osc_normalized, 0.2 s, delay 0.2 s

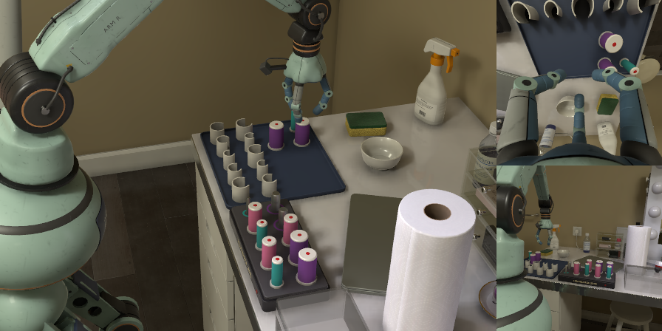R 542 157 146, -1 -1 -100, 55 84 -1, 46, tips 0 -31 147, 27 15 147, -27 16 147. Base. Camera 88 -1325 1101, 17 79 -58, 98 -22 0

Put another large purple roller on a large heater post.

[0.039, 0.120, -0.138, 0.000, 0.000, 0.000, 0.35, 0.000, 0.000, 0.000, 0.000, 0.000, 0.000, 0.000, 0.000, 0.000, 0.000, 0.000, 0.000]
